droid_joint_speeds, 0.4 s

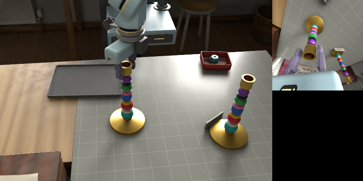R joints 8 46 8 57 -34 93 -76, 701 -45 210, 0 0 -100, -74 67 0, 44. Torso joints 449. Camera 1293 -91 656, -74 8 -67, 10 100 0

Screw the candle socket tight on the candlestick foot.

[0.23, -0.01, 0.37, 0.07, -0.26, -0.02, -1.85, 0.39, 0.000]
